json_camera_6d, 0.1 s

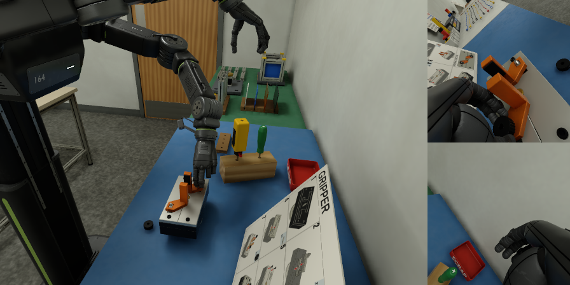R 94 -261 691, -1 86 51, 99 -5 12, 58, tips 12 4 105, 18 74 106, 3 75 106, -11 75 102, -23 77 91. L -39 107 713, -2 86 52, 4 -52 86, 20, tips 14 -25 104, 20 -57 105, 5 -58 105, -8 -34 50, -18 -33 45. Base. Camera 570, 3 -86 -51
{"right": {"position": [0.094, -0.261, 0.691], "rotation": [-0.129, -0.503, 0.855, 0.992, -0.054, 0.117], "gripper": 0.058, "thumb": [0.012, 0.004, 0.105], "index": [0.018, 0.074, 0.106], "middle": [0.003, 0.075, 0.106], "ring": [-0.011, 0.075, 0.102], "little": [-0.023, 0.077, 0.091]}, "left": {"position": [-0.039, 0.107, 0.713], "rotation": [-0.999, -0.041, 0.021, 0.039, -0.517, 0.855], "gripper": 0.020, "thumb": [0.014, -0.025, 0.104], "index": [0.020, -0.057, 0.105], "middle": [0.005, -0.058, 0.105], "ring": [-0.008, -0.034, 0.050], "little": [-0.018, -0.033, 0.045]}, "base": [0.000, 0.000, 0.000]}

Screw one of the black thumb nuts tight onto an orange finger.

{"right": {"position": [0.094, -0.261, 0.691], "rotation": [-0.129, -0.503, 0.855, 0.992, -0.054, 0.118], "gripper": 0.059, "thumb": [0.012, 0.004, 0.105], "index": [0.018, 0.075, 0.106], "middle": [0.003, 0.075, 0.106], "ring": [-0.011, 0.075, 0.102], "little": [-0.023, 0.076, 0.091]}, "left": {"position": [-0.039, 0.108, 0.713], "rotation": [-0.997, -0.064, 0.052, 0.077, -0.507, 0.858], "gripper": 0.006, "thumb": [0.013, -0.037, 0.100], "index": [0.019, -0.050, 0.104], "middle": [0.005, -0.053, 0.103], "ring": [-0.009, -0.035, 0.048], "little": [-0.018, -0.034, 0.044]}, "base": [0.000, 0.000, 0.000]}
